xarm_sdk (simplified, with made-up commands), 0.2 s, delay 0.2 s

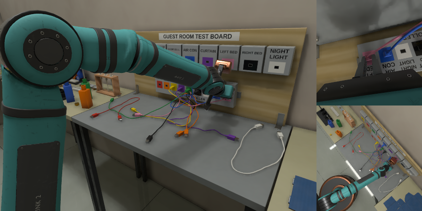R 908 170 113, 79 28 -55, -34 94 0, 16. Camera 207 -393 446, 47 79 -39, 85 -53 -5
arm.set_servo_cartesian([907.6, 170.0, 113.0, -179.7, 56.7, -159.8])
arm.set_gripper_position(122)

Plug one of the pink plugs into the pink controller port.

arm.set_servo_cartesian([906.4, 169.3, 113.1, -179.6, 56.7, -159.6])
arm.set_gripper_position(207)
